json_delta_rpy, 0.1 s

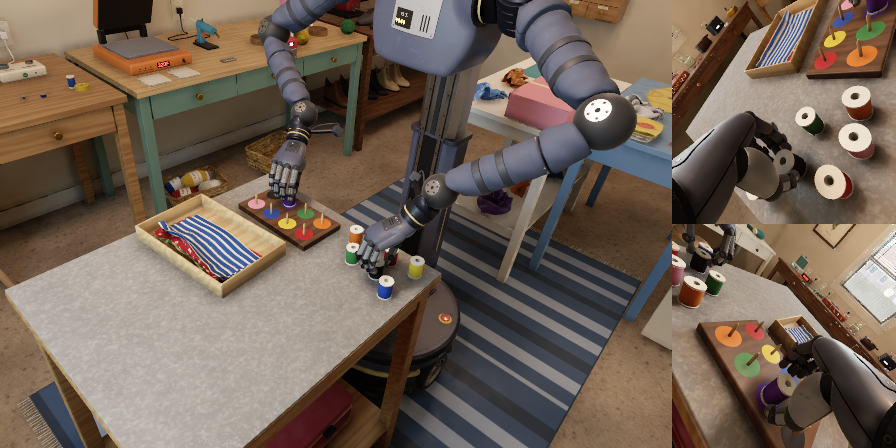R 381 -126 834, 25 14 -96, 81 51 28, 52, tips 15 13 124, 21 80 125, 3 80 126, -13 80 122, -27 83 109. L 411 200 824, 0 0 -100, -80 60 0, 26, tips 15 -26 124, 21 -67 125, 4 -68 125, -13 -62 122, -28 -63 109. Base. Camera 1101 669 1525, -61 -53 -59, -69 72 7

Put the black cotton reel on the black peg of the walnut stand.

{"right": {"position": {"x": 0.1, "y": -0.2, "z": 8.4}}, "left": {"position": {"x": 0.0, "y": 0.1, "z": 5.5}, "grip": 0.12}}
